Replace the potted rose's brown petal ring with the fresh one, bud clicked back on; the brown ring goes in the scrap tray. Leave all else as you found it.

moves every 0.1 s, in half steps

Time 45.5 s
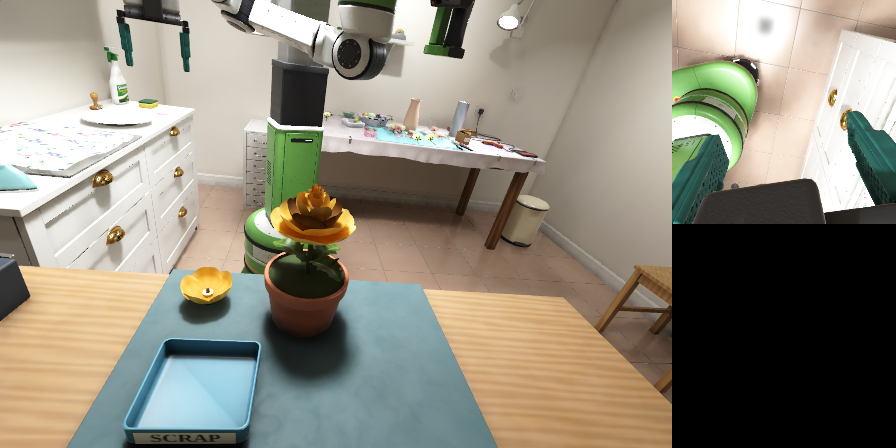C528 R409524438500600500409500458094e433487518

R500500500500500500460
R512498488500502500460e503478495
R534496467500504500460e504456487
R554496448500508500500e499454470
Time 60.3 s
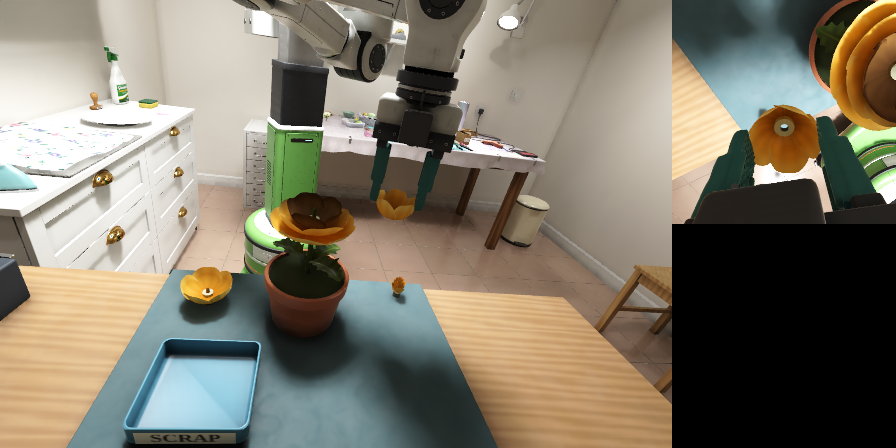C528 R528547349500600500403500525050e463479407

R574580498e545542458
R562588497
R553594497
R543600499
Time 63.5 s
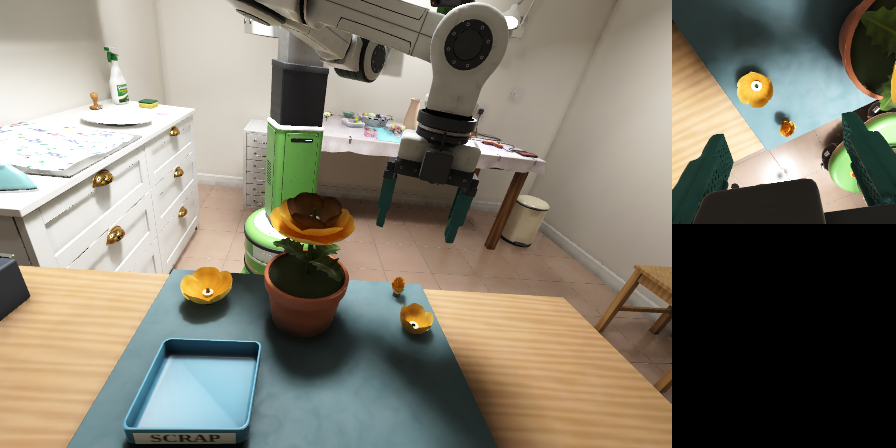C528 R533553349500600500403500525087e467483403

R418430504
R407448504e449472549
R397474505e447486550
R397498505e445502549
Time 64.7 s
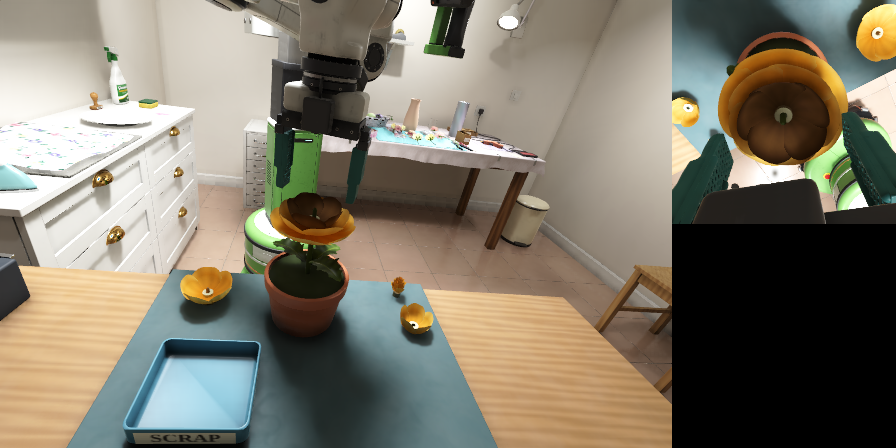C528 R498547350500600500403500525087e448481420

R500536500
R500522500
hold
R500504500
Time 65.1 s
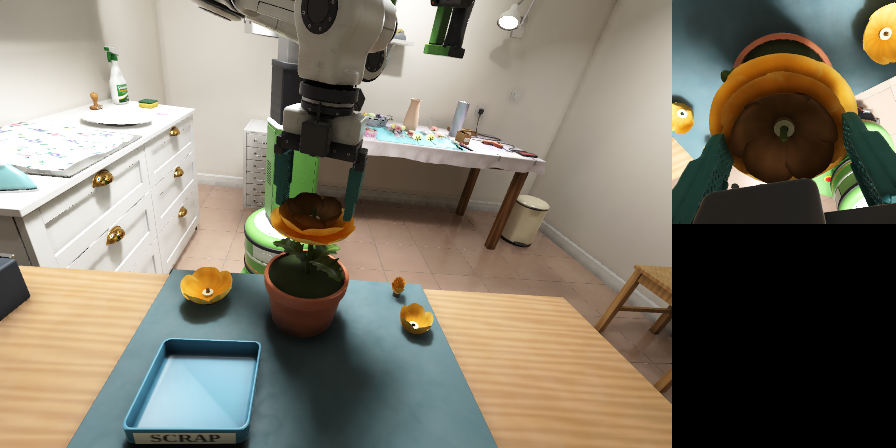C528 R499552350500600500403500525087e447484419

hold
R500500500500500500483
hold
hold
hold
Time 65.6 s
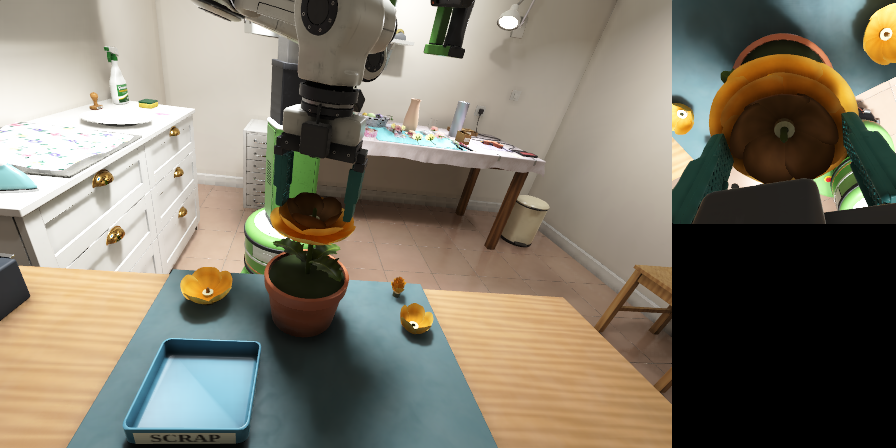C528 R499553350500600500403500525083e447484419

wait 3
R499498502500500500497
hold
R500500500
hold
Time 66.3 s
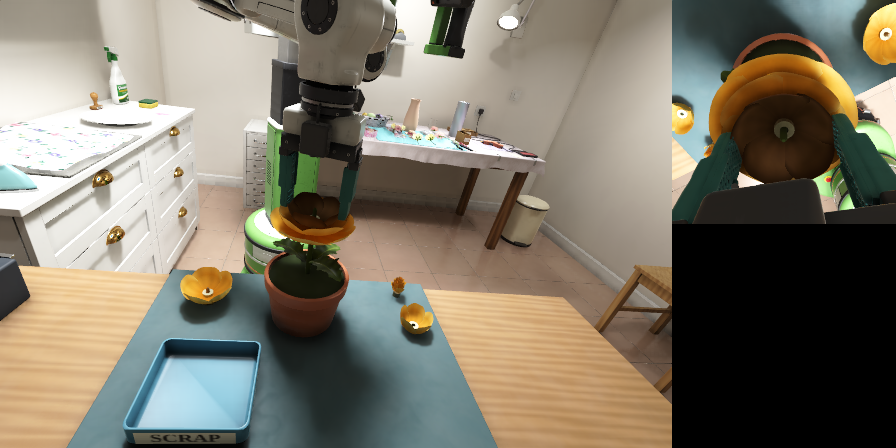C528 R498553350500600500403500525073e447484419

R500494500
R500480500
R500466500e505474504
R502456501
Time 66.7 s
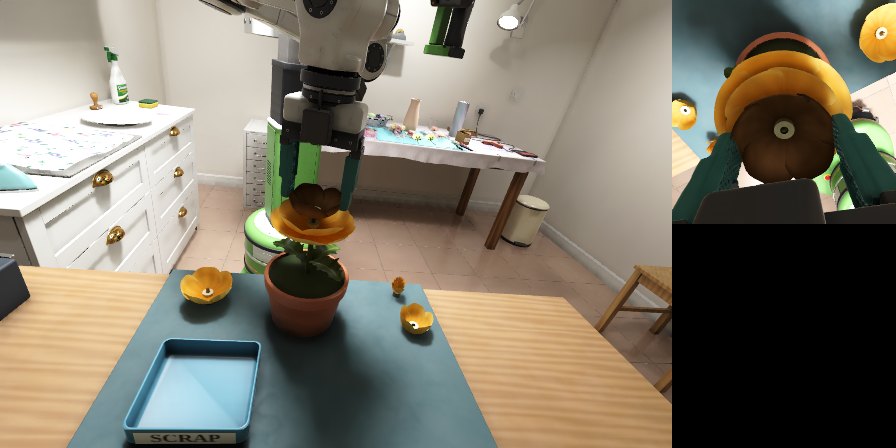C528 R498548350500600500403500525073e448482419

R500460500
R499480502
hold
hold
hold
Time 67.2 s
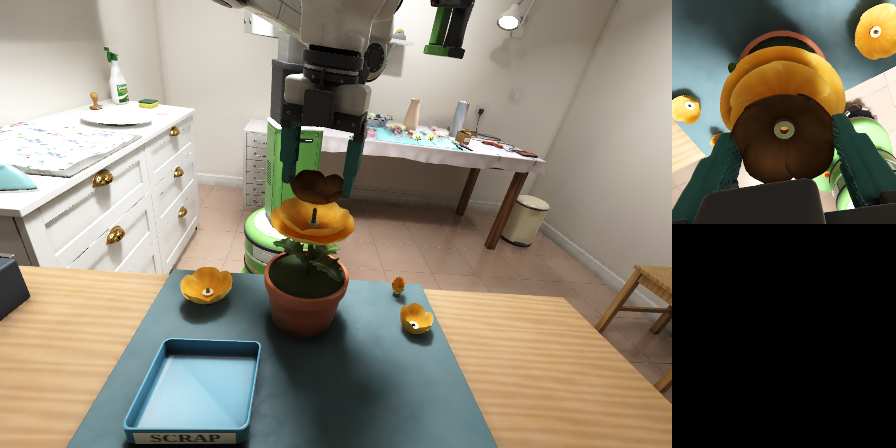C528 R498544350500600500403500525073e448479420

R483492476
R462486450
R447492430
R441504420e527516467
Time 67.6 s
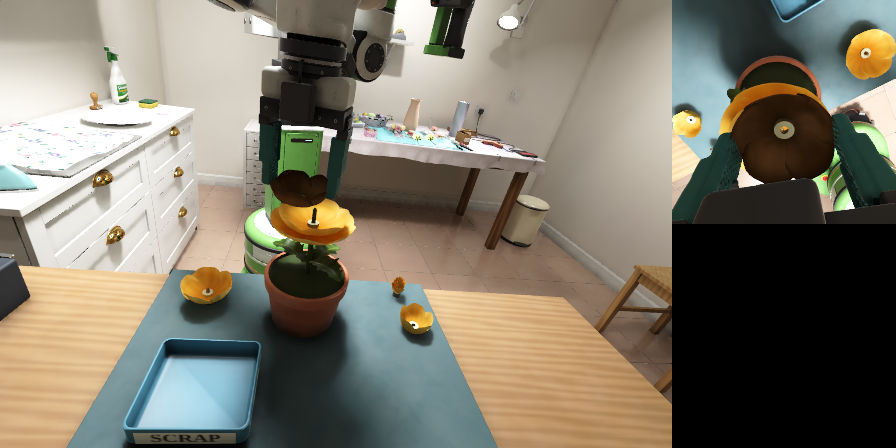C528 R493542343500600500403500525073e451481417

R438524417
R440542422
R447564430
R453578437
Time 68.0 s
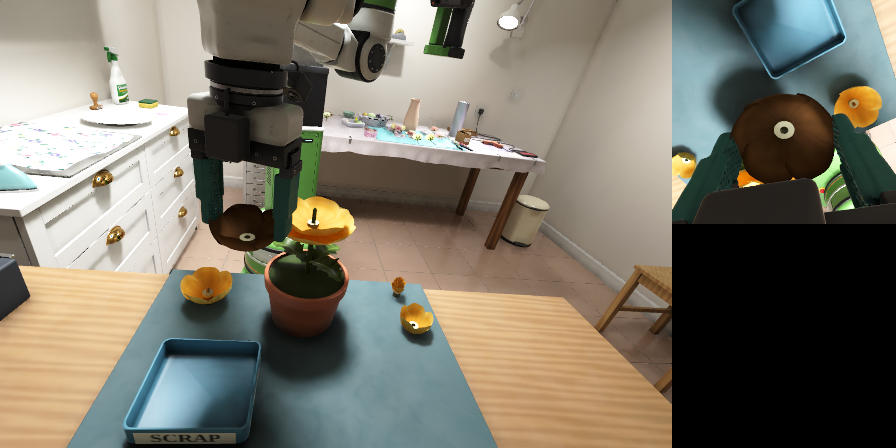C528 R480549326500600501403500525073e458490408

R459588447e539560461
R466594455e542560465
R474600463e541560471
R478602472e544560473
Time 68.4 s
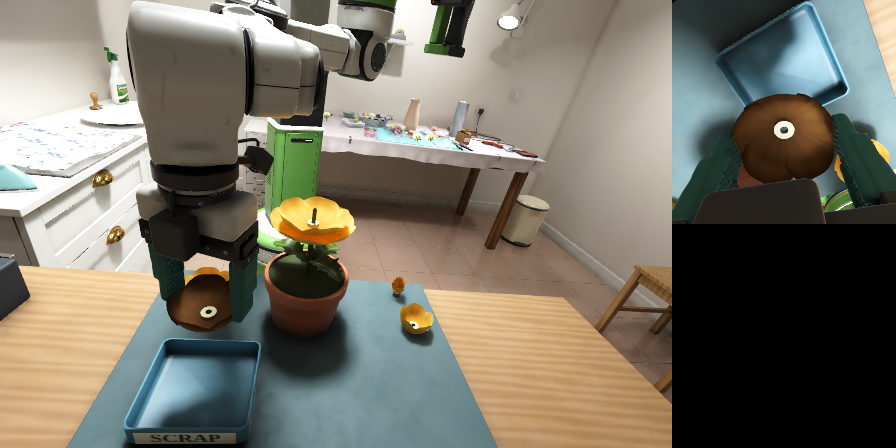C528 R471571315500600501403500525073e467503400

R485590480
R491570487
R496542494
hold
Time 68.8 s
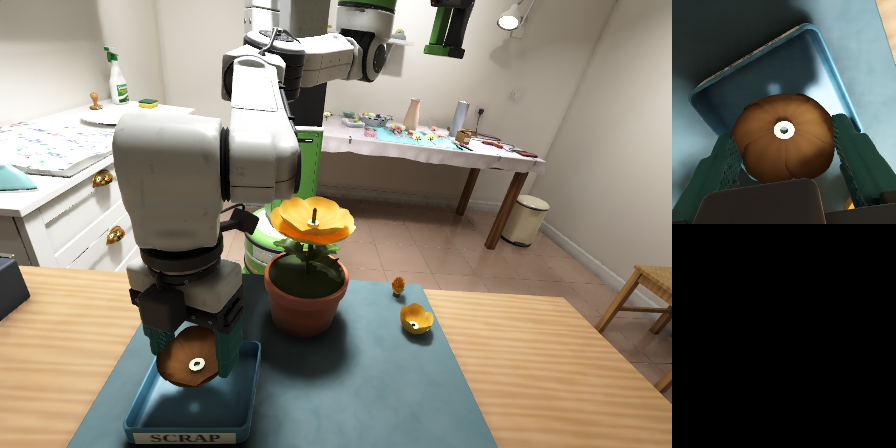C528 R469586312500600501403500525073e475513396

R500500500
hold
R500502500
R503518499
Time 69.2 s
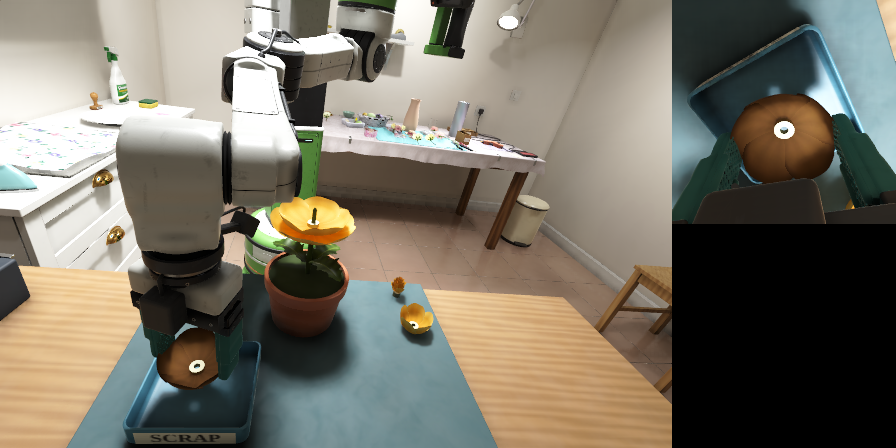C528 R469586312500600500403500525073e475513396

R505536498
R505540498
R501536498
R500526500
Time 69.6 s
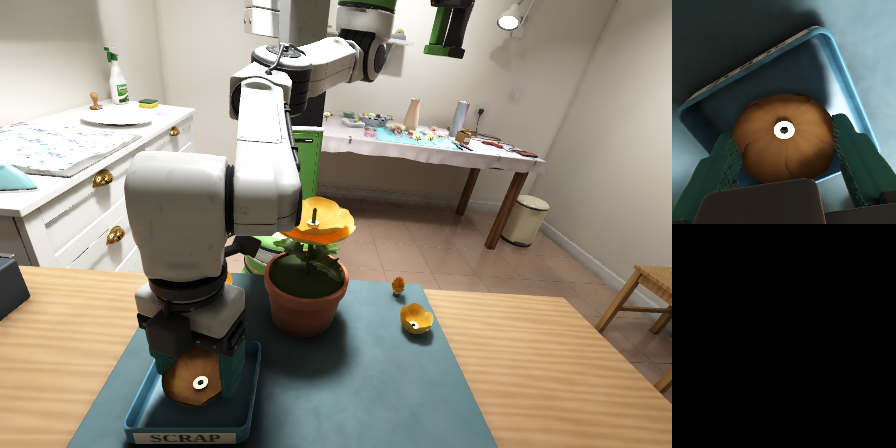C528 R470594311500600500403500525073e479518395

R500518500
R500506500
hold
R499500502
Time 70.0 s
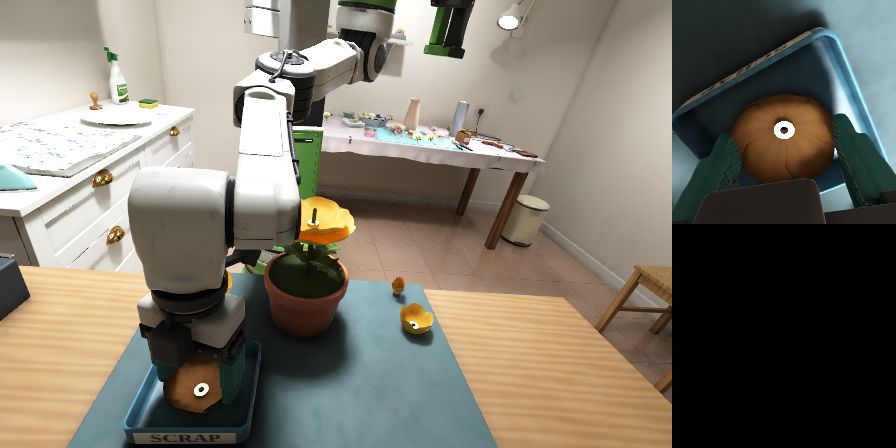C528 R470596311500600500403500525073e480519395

hold
R500500500500500500510
hold
hold
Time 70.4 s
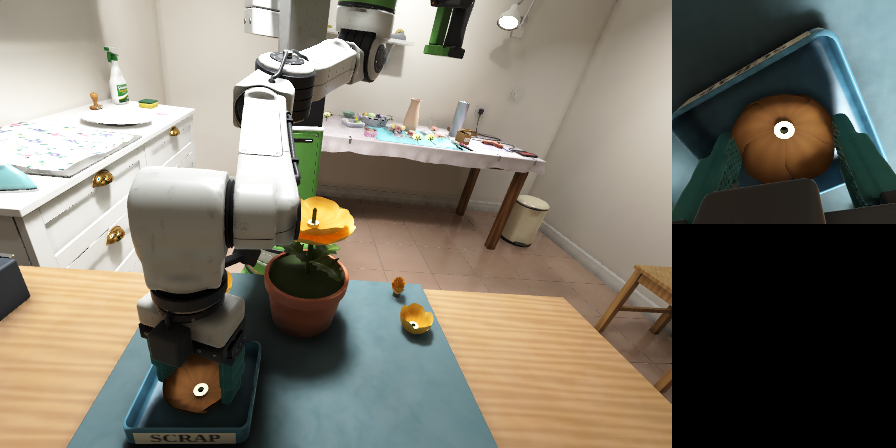C528 R470596311500600500403500525073e480519395

hold
hold
hold
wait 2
R499474502
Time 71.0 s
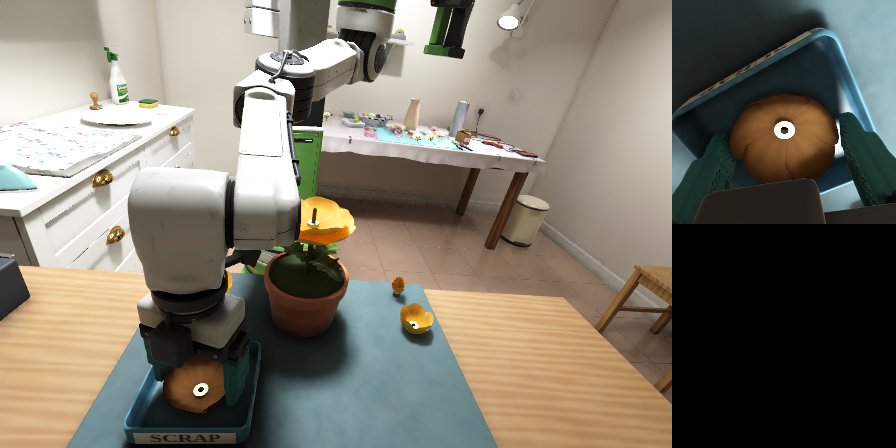C528 R470597311500600500403500525083e480519395

R497448501500500500504
R480430504500502500500e469456509
R464430509500504500500e463456511
R438442523500504500500e447460526
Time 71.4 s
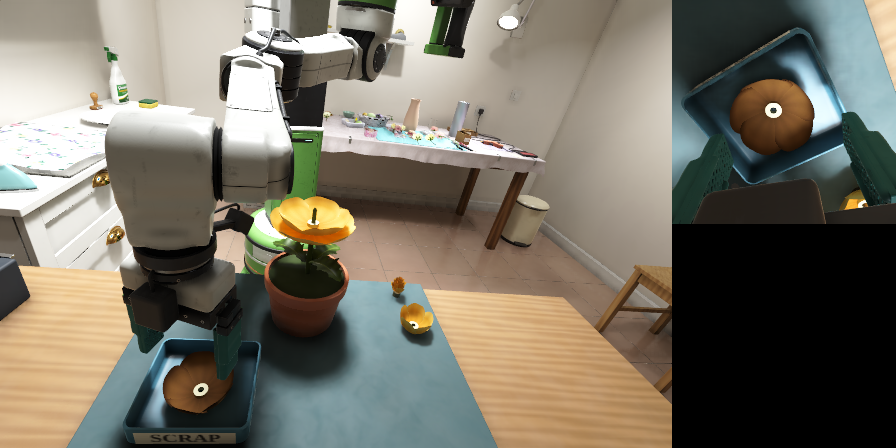C528 R466584312499600500404499527087e473511397

R423464538501506498500
R424484561501506498500
R442502578500506500500
R469514592500506500500e400488591
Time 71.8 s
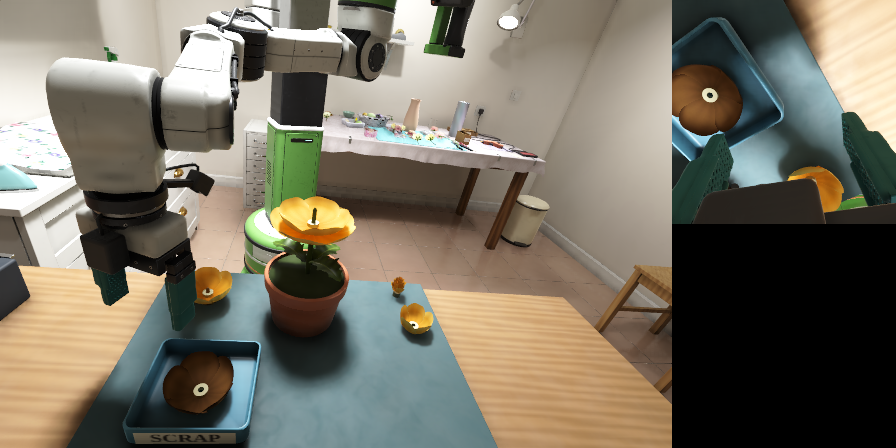C528 R452579322500600500405500530087e454507409

R496524598500506500500e413486591
R519526598501506498500
R535528593501506498500
R538524577501506498500
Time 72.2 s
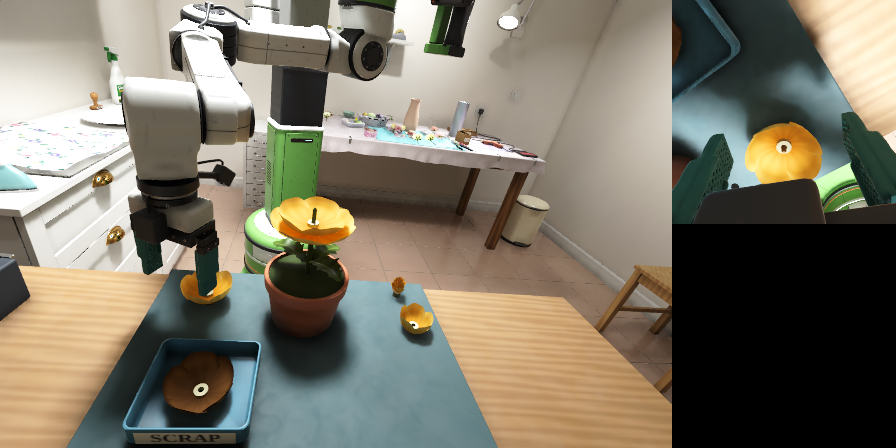C528 R453585345500600500406500535087e438506428

R534518559
R520510532
R508504511
Re501490498
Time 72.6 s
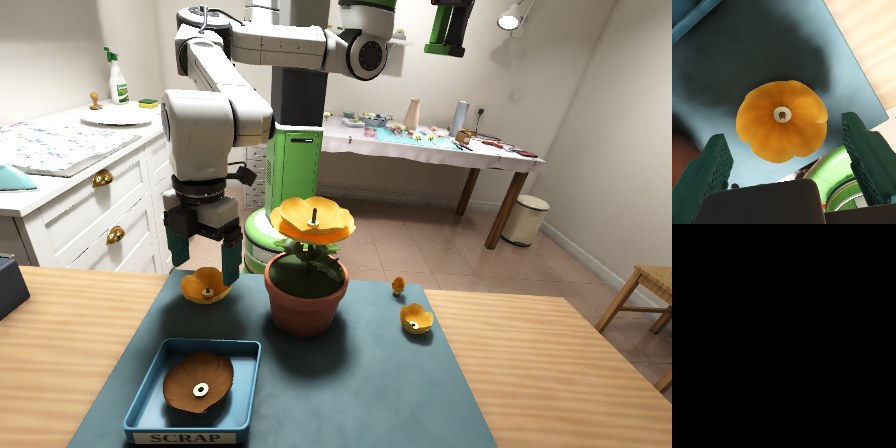C528 R458587353500600500407500537087e435507433

hold
hold
R501516498500488500500
R501534498500476500500
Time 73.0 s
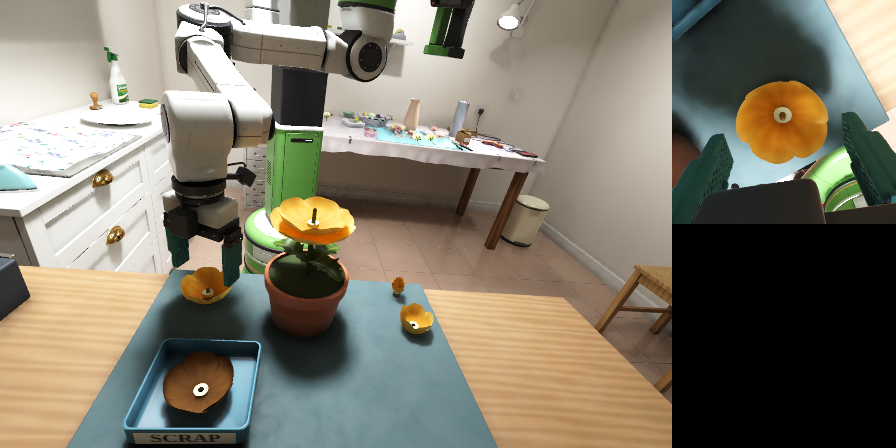C528 R458589353500600500406500533087e435506433

R502534501500482500500
R500522500
R500512500
hold
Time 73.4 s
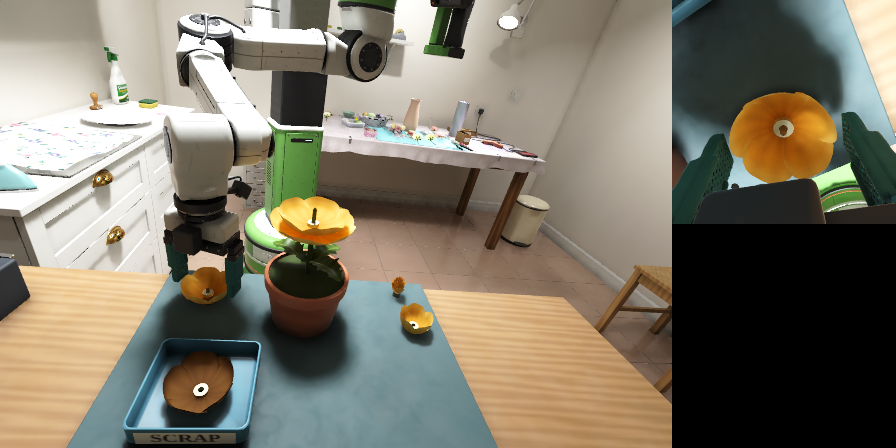C528 R458594353500600500403500526087e436510432

hold
R500498500500500500483
hold
hold
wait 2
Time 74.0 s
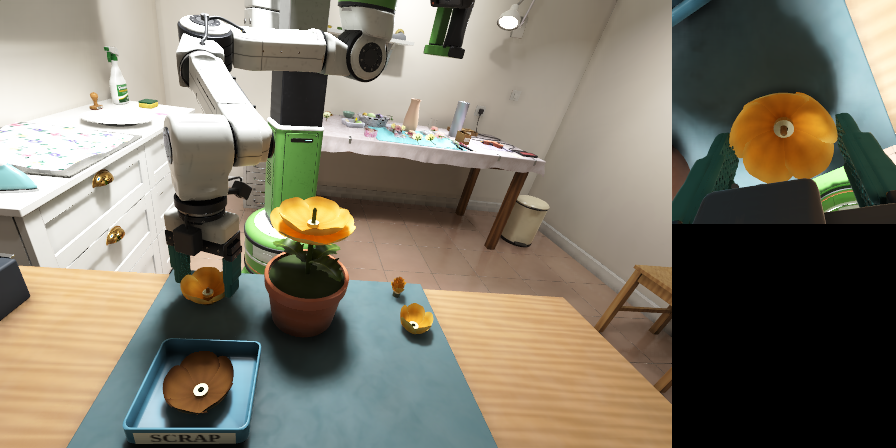C528 R458594353500600500403500526078e436510432

hold
hold
hold
R500488500
R500474500
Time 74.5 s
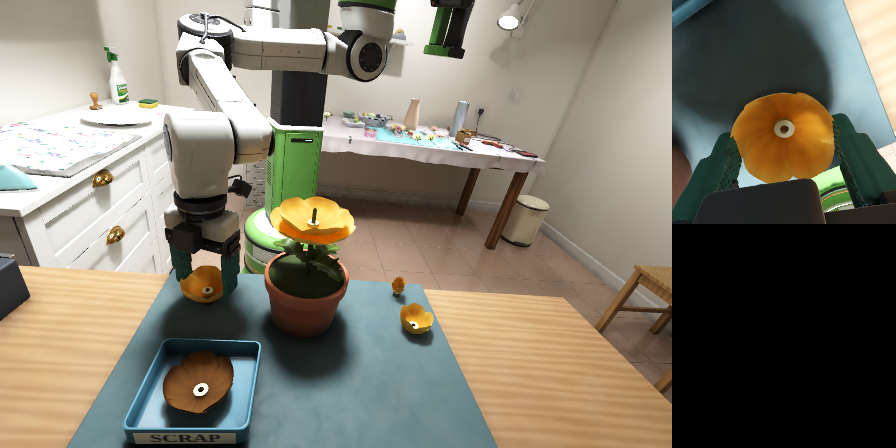C528 R458593353500600500403500526073e436509432

R500460500
R499456502
R499470502
hold
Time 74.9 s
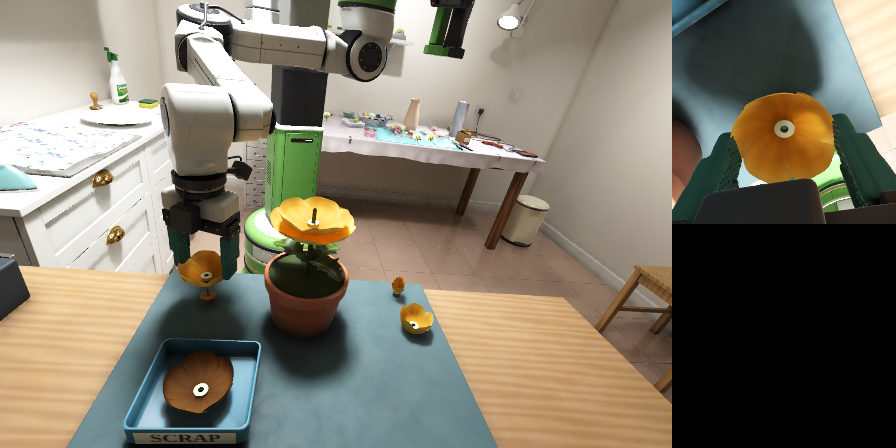C528 R458585353500600500403500526073e435505433

hold
R502470501
R503440499e500460500
R504414500e500440504
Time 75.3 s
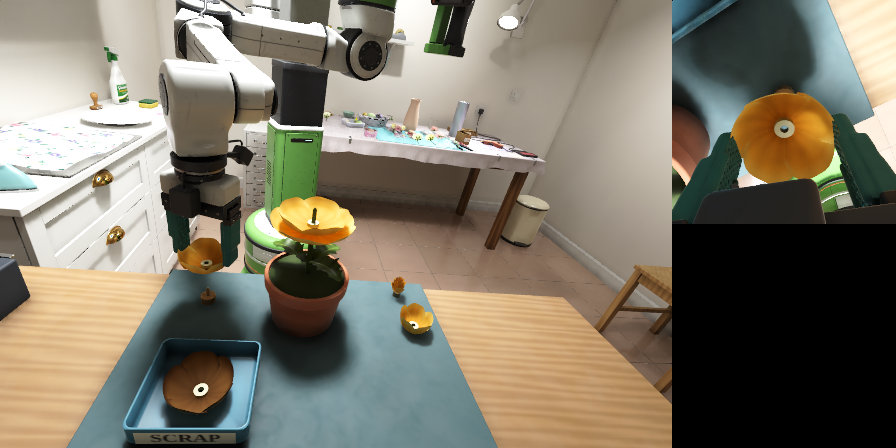C528 R459577353500600500403500526073e435501434

R512404499
R522400500
R530398497502500501500
R546408498e517444488
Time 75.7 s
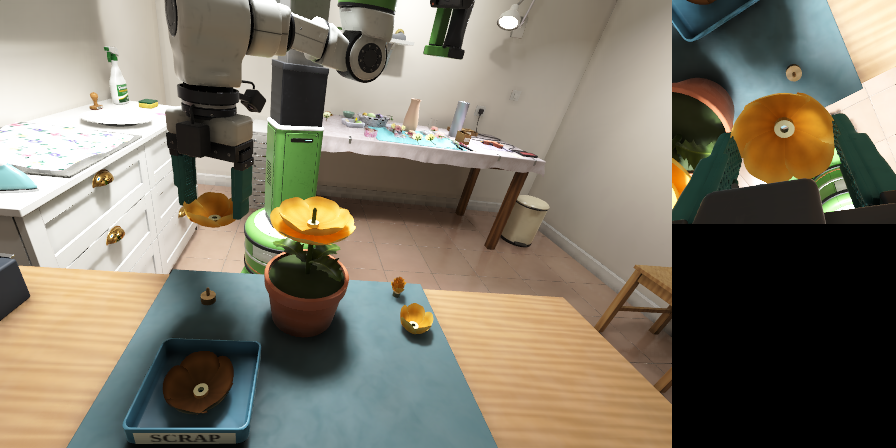C528 R463558352500600500403500526073e436489434

R562418497e521446484
R578436496e526458475
R589456495e529470468
R598478495500498500500e533482460
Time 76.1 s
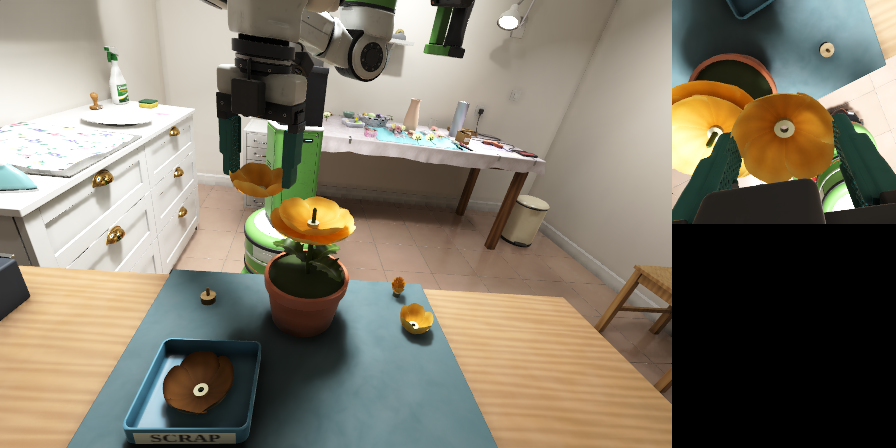C528 R481543351499600500403499526073e441480429

R598496495e534492459
R587508496e530502461
R566512497e525506468
R537508498e512504484
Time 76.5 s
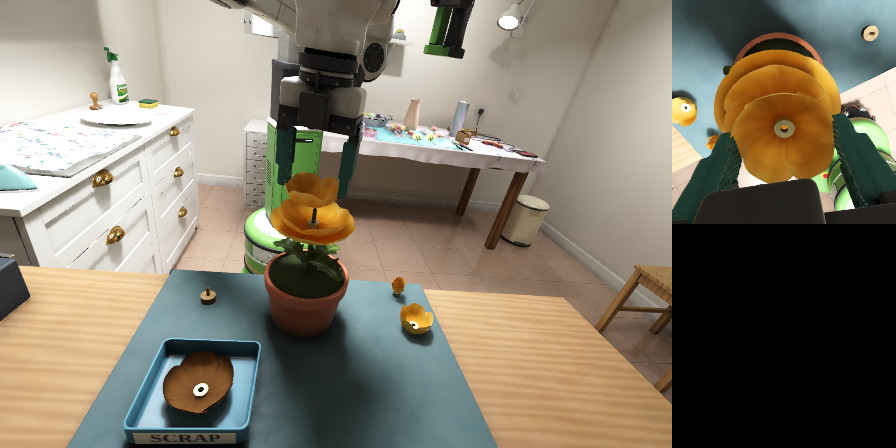C528 R498545350500600500403499525073e448479420

R512502499e504500495
hold
hold
R500508500
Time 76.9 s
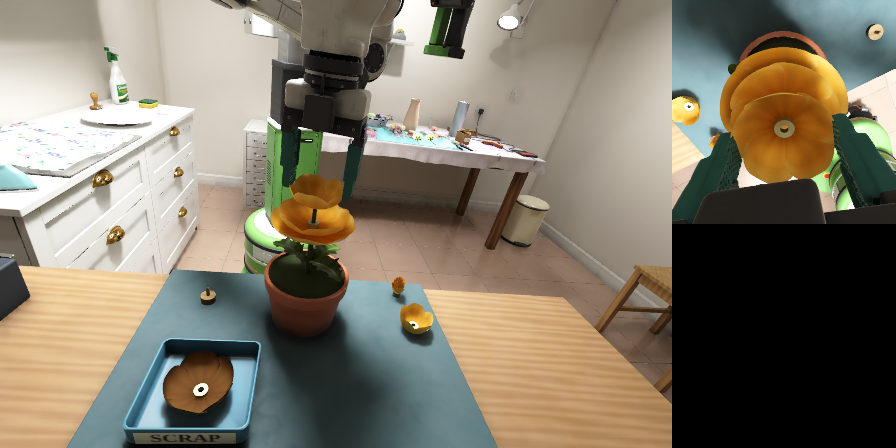C528 R499545350500600500403500525073e448479420

R499516502
R499518502
R500518500
R500518500
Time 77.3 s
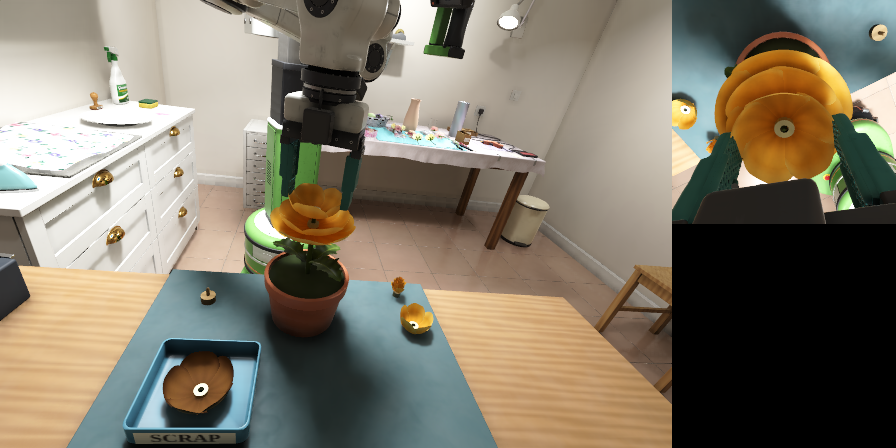C528 R499549350500600500403500525073e448481419

R500518500
R500516500
R500514500
hold
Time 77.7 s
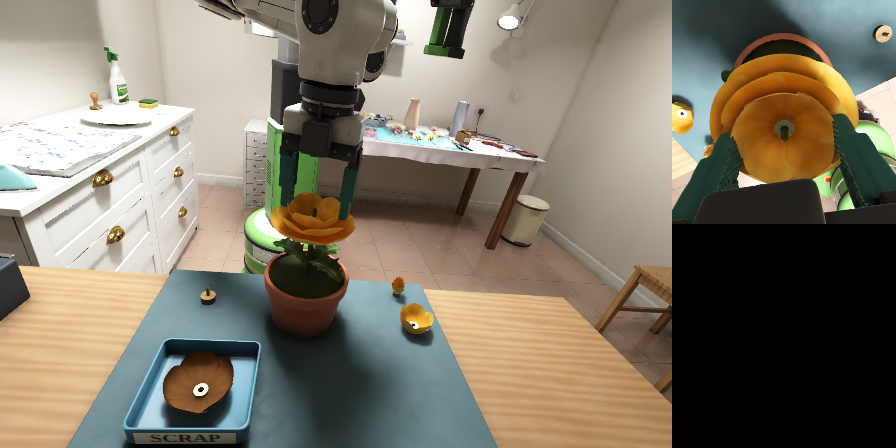C528 R499552350500600500403500525073e448484419

hold
R500502500500500500514
hold
hold
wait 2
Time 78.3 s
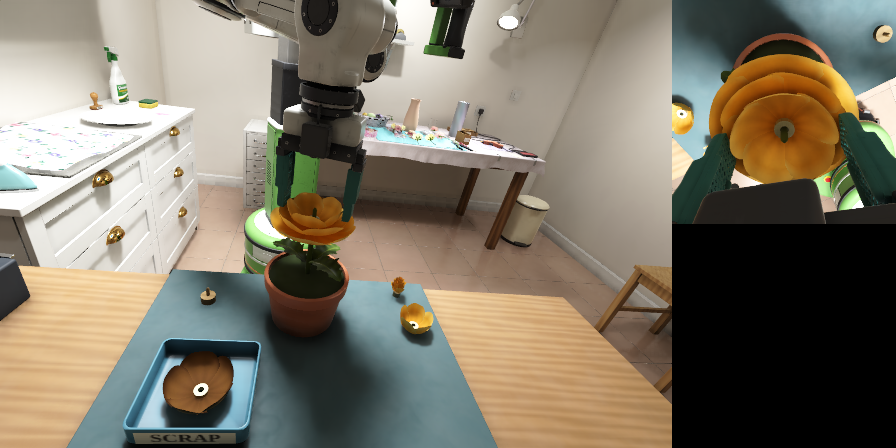C528 R499553350500600500403500525087e448484419

hold
hold
hold
R499474502
R502448501500500500477e507466504
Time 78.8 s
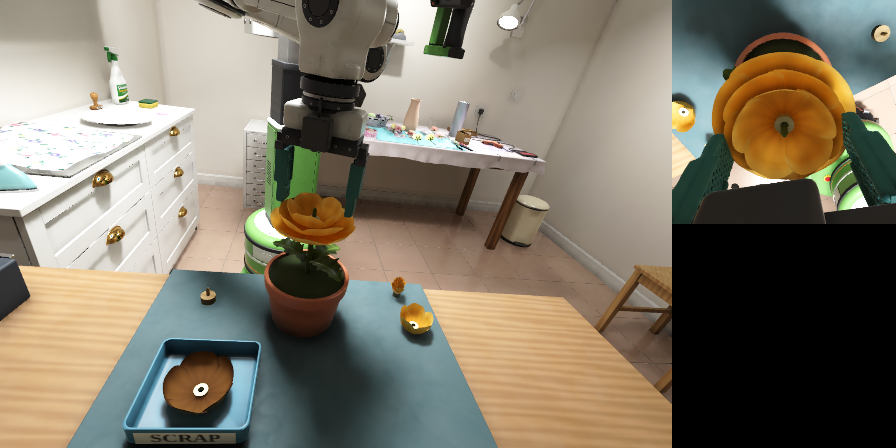C528 R499549350500600500403500525087e448483419

R518436500
R541438498
R571458497
R594484495e550486457
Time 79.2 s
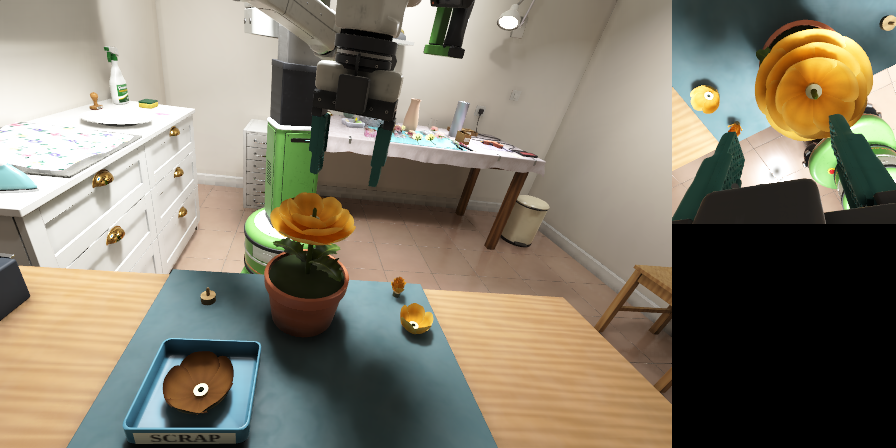C528 R507539350500600500403500525068e453476416

R603512495e555498451
R600530495e556512449
R591550496e550526453
R582564496e549534455
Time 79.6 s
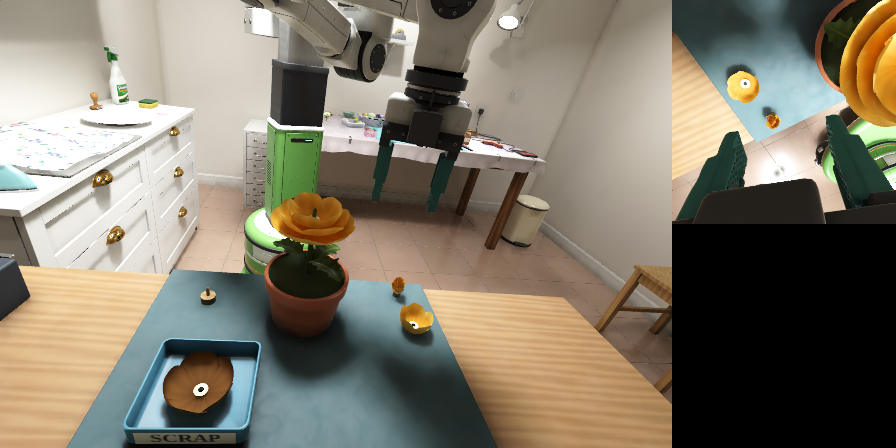C528 R531547349499600500403499525064e465478406

R571578497e544542459
R561586499e536548467
R547594499e529556472
R538598499e527558476
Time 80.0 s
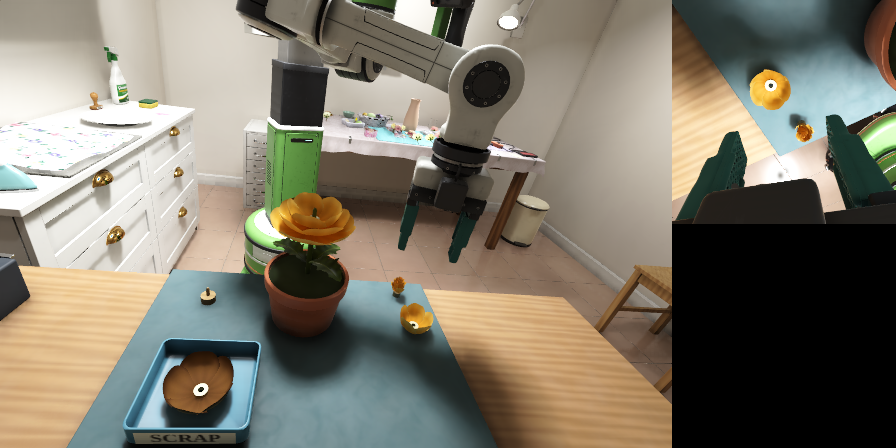C528 R542563348500600500403499525064e474488398

R527602500e523562480
R518600500e518558486
R509588500
R504568500
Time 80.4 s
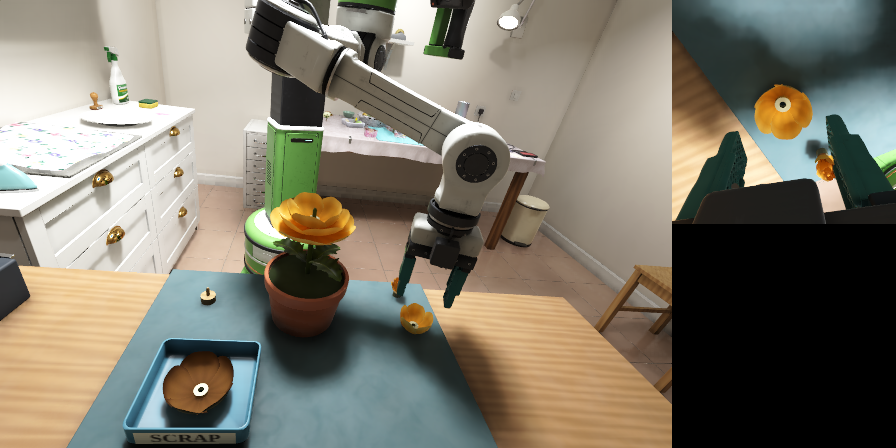C528 R546587348500600501403499525064e478501394

R502536501
R502512501
hold
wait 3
R498498499
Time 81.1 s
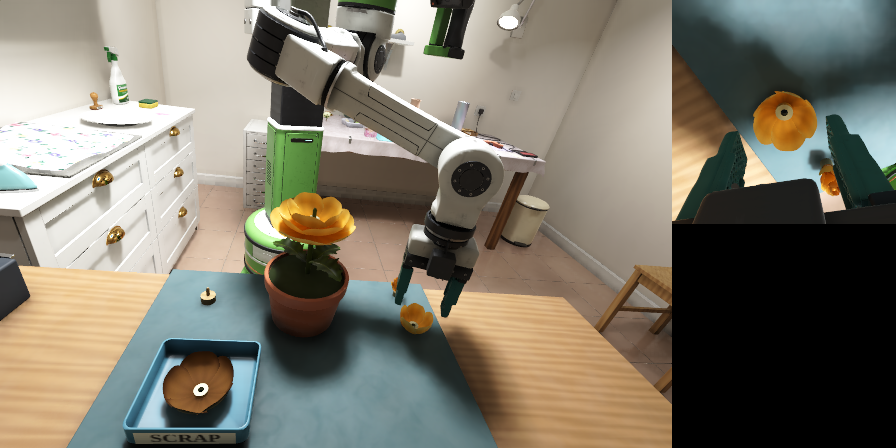C528 R547590348500600500403500525064e479504394

hold
hold
hold
R499518502
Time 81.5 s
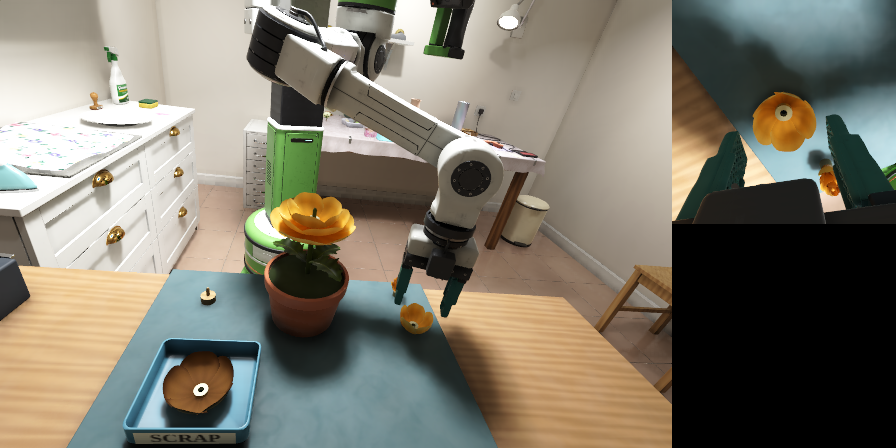C528 R546590348500600500403500525064e479504394

R499534502
R502534501
R502522501
R500510500e503502499
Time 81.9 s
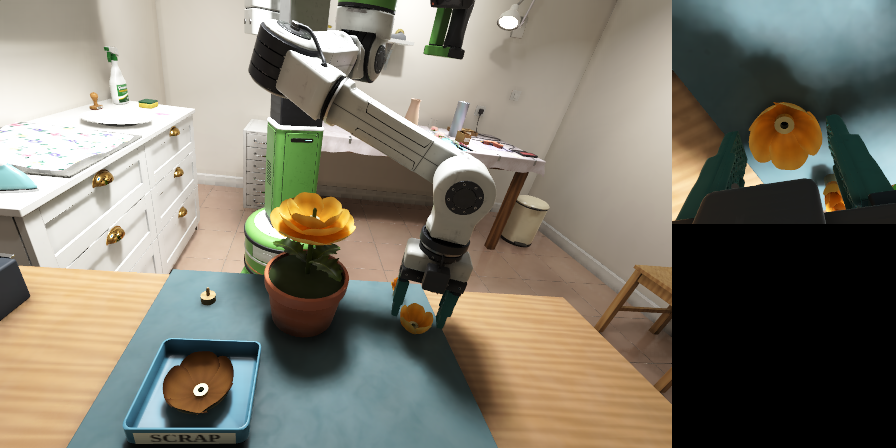C528 R547596348500600500403500525064e479509394

Re500498500
hold
R500500500501502498483
hold
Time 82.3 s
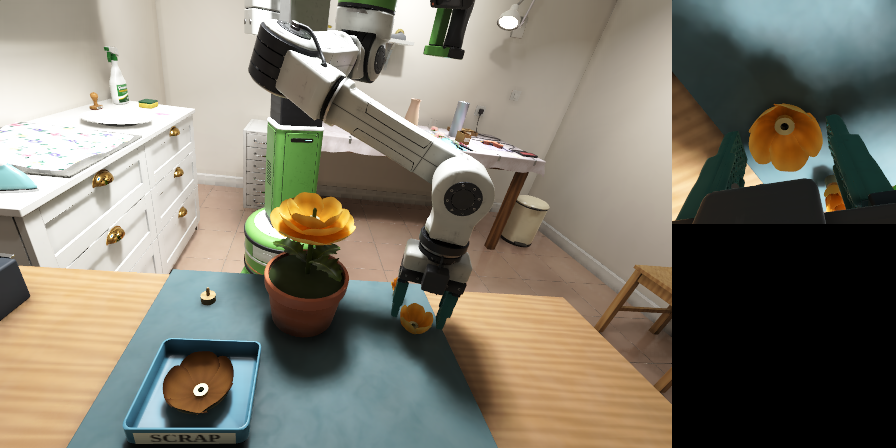C528 R547596348500600500403500526064e479509394

R499500502500500500500
hold
hold
hold
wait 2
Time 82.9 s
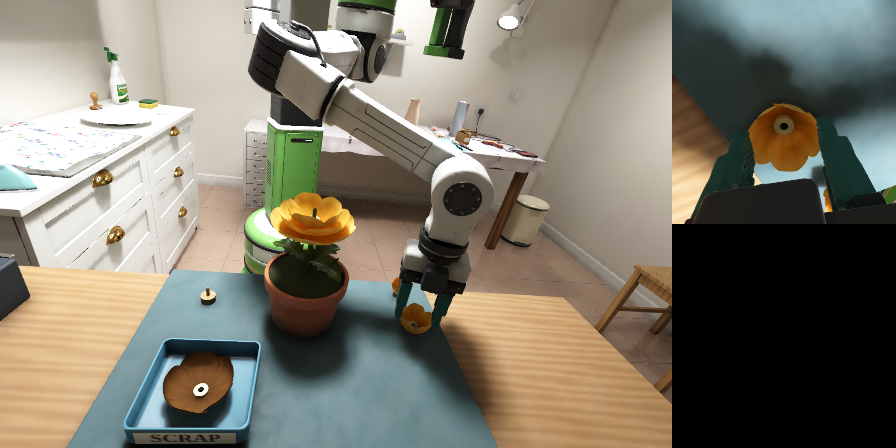C528 R546596348500600500403500526050e479509394

R500486500
R500474500
R500460500e495472502
R500456500e496468500
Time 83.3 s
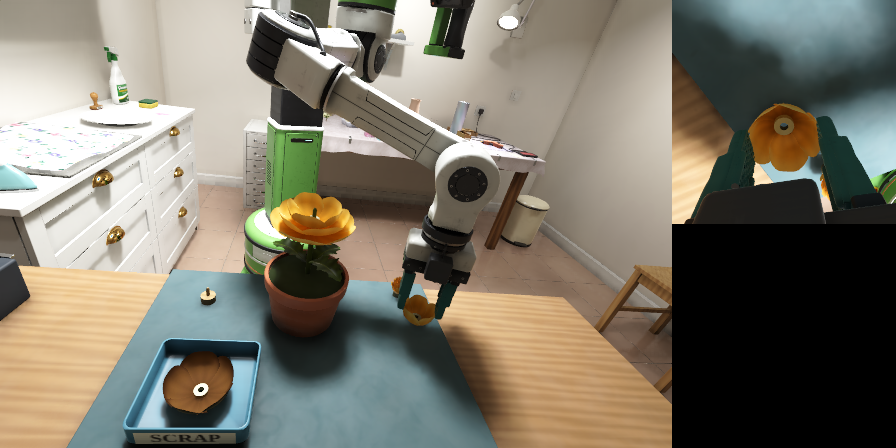C528 R547590348500600500403500526050e479506394

R500470500
R499490502
hold
hold
